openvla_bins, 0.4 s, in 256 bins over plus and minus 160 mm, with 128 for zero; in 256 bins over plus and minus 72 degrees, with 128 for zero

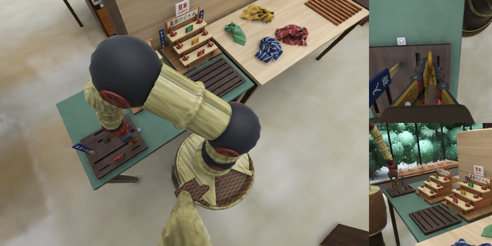R -287 98 864, -1 37 93, 57 76 -30, 5. Base. Camera 911, 0 -36 -93

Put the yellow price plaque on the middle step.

139 44 135 128 128 128 0 128 128 128
